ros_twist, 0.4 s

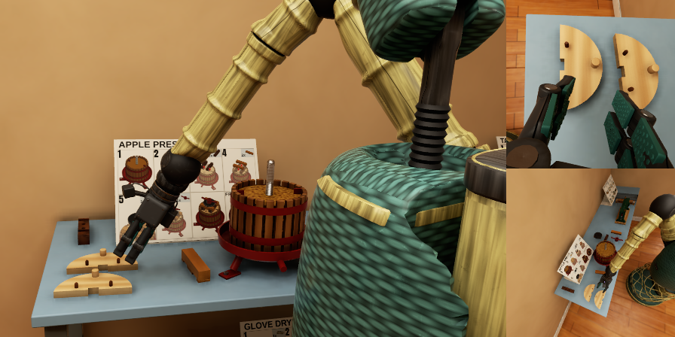R 678 179 95, 30 39 -87, 78 -62 0, 50. Camera -387 574 591, 80 -54 -26, -55 -83 5

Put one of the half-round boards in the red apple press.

twist: {linear: {x: 0.088, y: 0.111, z: -0.005}, angular: {x: 0.00, y: 0.00, z: 0.29}}
gripper: {position: 0.050}
